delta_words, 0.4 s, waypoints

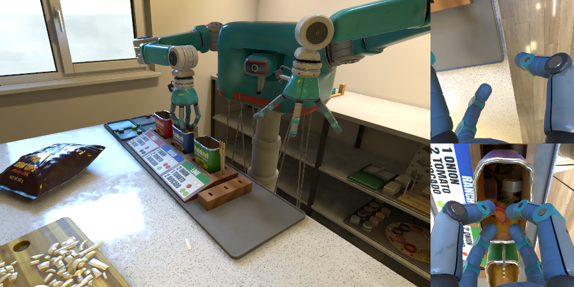R -93 327 838, 0 100 0, 99 0 -17, 25, tips 0 -19 123, 14 0 121, 0 19 123, -18 0 123. L 195 241 613, -4 100 1, 33 0 94, 40, tips 0 26 123, 95 0 110, 0 -26 123, -96 0 109. Base. Camera 449, 1 42 91, 100 -2 0

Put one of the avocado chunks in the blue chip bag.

R left 4 up 7 away 1 open 3t500499500i505500501m500501500r498500500 L right 0 open 1t500500500i502500498m500500500r500500501 B500500500
